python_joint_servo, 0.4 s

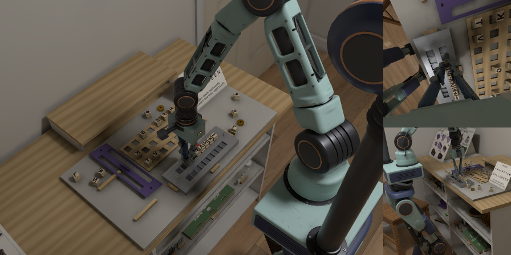R joints 16 35 29 127 -39 26 -46, 403 60 62, 0 0 -100, 100 -1 0, 15. Torso joints 393. Base. Camera -126 626 1095, 44 -49 -76, -76 -65 -2
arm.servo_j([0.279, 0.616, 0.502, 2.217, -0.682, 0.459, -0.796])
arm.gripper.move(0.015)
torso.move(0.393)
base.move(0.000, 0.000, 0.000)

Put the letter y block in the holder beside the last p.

arm.servo_j([0.277, 0.618, 0.499, 2.217, -0.684, 0.457, -0.793])
arm.gripper.move(0.030)
